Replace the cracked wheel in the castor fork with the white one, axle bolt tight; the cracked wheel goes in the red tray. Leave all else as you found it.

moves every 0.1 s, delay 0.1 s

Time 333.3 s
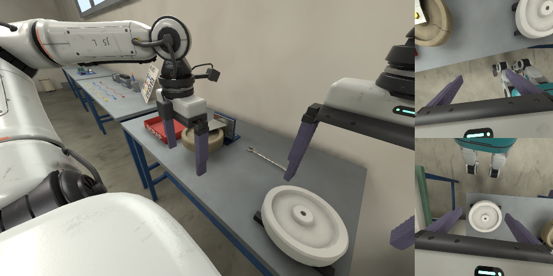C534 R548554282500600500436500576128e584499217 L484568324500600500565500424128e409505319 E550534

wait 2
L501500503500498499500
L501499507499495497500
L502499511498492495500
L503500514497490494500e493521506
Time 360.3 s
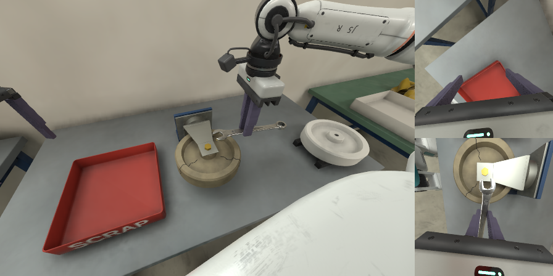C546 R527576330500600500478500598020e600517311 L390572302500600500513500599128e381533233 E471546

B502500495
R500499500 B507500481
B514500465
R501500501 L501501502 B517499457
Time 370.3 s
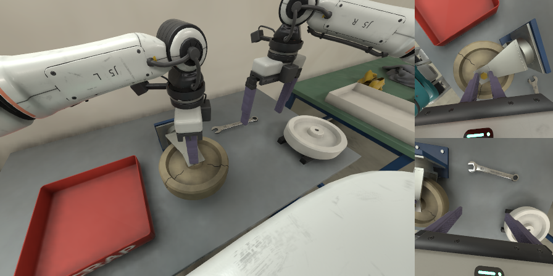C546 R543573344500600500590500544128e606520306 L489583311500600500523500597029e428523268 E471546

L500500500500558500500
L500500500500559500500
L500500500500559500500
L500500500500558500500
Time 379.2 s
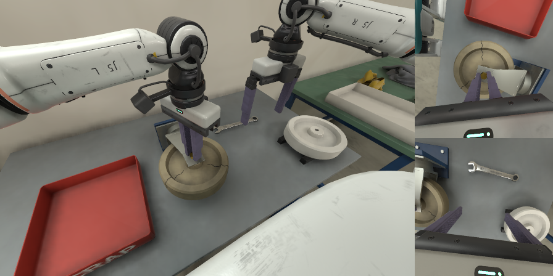C546 R543573344500600500590500544128e606520306 L489582312500600500411500545018e428519267 E471546

L500500499500442500500
L500500499500442500500
L500500499500442500500
L500500499500441500500
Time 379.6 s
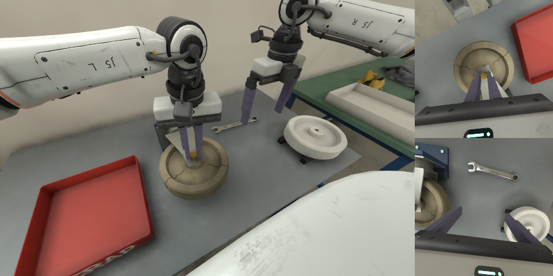C546 R543573344500600500590500544128e606520306 L489582312500600500414500449018e429516267 E471546

L500500499500441500500
L500500499500442500500
L500500499500445500500
L500500499500452500515
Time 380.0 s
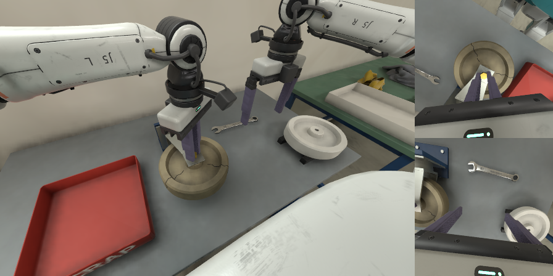C546 R543573344500600500590500544128e606520306 L489582311500600500475500403018e429512266 E471546

L500500499500471500511
hold
L500500500
L500500501500500500500
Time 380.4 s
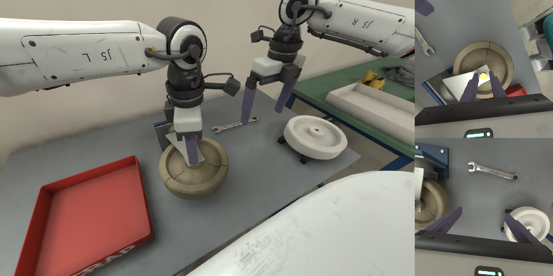C546 R543573344500600500590500544128e606520307 L489582311500600500510500401029e429511266 E471546

hold
hold
hold
L500500500500521500500
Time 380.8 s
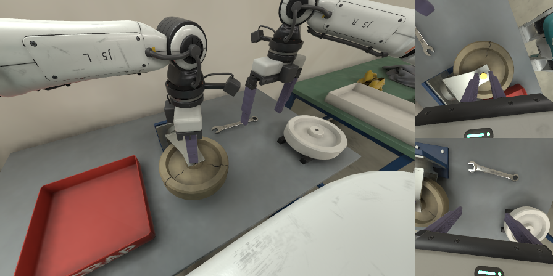C546 R543573344500600500590500544128e606520306 L489582311500600500510500401029e429511266 E471546

L500500500500543500500
L500500500500553500500
L500500500500557500500
L500500500501559500500
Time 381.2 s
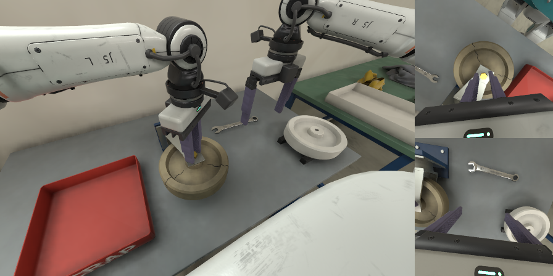C546 R543573344500600500590500544128e606520306 L489582311500600500440500420029e429514266 E471546

L500500500501559500500
L500500500500558500500
L500500501500558500500
L500501500500558500500
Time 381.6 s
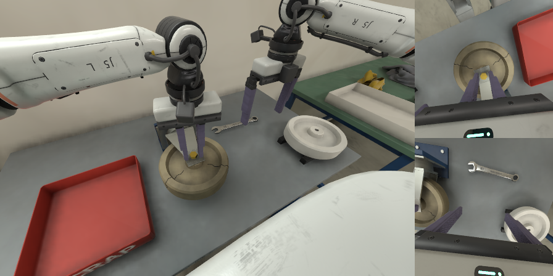C546 R543573344500600500590500544128e606520306 L489582311500600500400500497029e428518267 E471546

L500500500500559500500
L500500500500559500500
L500500500500558500500
L500500500500558500500
